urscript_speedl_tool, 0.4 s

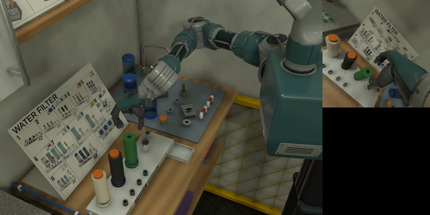R -116 751 820, -3 100 -1, -97 -2 23, 52, tips 14 13 125, 24 80 126, 6 80 125, -10 41 66, -22 40 59. Base. Camera 962, -1 64 77, 100 2 0

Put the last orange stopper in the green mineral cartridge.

speedl(in_tool([-0.111, -0.024, 0.008, -0.01, -0.01, 0.70]), a=5)
rq_move(117)
set_thumb([0.000, 0.000, 0.000])
set_index([0.000, 0.000, 0.000])
set_middle([0.000, 0.000, 0.000])
set_ring([0.000, 0.001, 0.002])
set_little([0.003, 0.000, 0.000])
set_base([0.000, 0.000, 0.000])
